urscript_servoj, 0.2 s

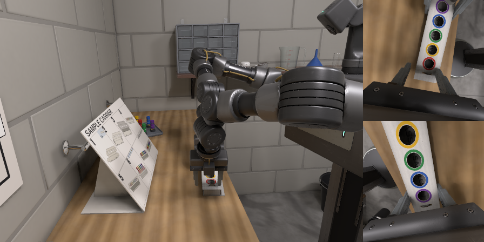R joints 111 28 -118 122 -65 8 -71, 443 -203 24, -2 1 -100, 95 -33 -2, 62. L joints 105 2 -110 87 -54 24 -108, 509 -52 52, -11 -29 -95, -95 33 1, 63. Torso joints 605. Camera 767 584 483, -25 -92 -31, -96 27 -3
servoj([1.9393, 0.4973, -2.0606, 2.1227, -1.1352, 0.1426, -1.2370]) # right
rq_move(112) # right
servoj([1.8391, 0.0388, -1.9114, 1.5138, -0.9445, 0.4103, -1.8899]) # left
rq_move(110) # left
set_torso([0.605])

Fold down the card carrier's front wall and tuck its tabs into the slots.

servoj([1.9377, 0.4906, -2.0638, 2.1237, -1.1373, 0.1303, -1.2397]) # right
rq_move(80) # right
servoj([1.8300, 0.0387, -1.9164, 1.5182, -0.9376, 0.3902, -1.8910]) # left
